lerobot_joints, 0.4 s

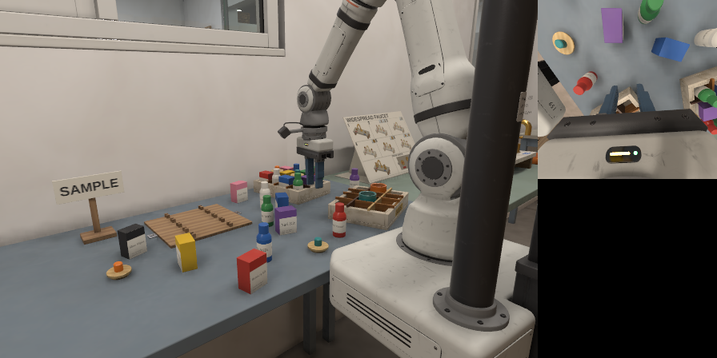R joints -4 11 132 -1 37 -80, 426 20 120, 0 -1 -100, 100 -9 0, 33. Torso joints 521. Base. Camera -288 583 368, 83 -49 -25, -51 -86 -3
{"j1.pos": -3.6, "j2.pos": 11.1, "j3.pos": 131.9, "j4.pos": -1.3, "j5.pos": 37.1, "j6.pos": -80.1, "grip.pos": 30, "t1.pos": 520.5, "forward.pos": 0.0, "left.pos": 0.0, "turn_left.pos": 0.0}

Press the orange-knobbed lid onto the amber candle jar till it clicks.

{"j1.pos": -18.2, "j2.pos": 13.4, "j3.pos": 128.6, "j4.pos": -0.4, "j5.pos": 38.1, "j6.pos": -66.3, "grip.pos": 30, "t1.pos": 520.5, "forward.pos": 0.1, "left.pos": 0.0, "turn_left.pos": 0.0}
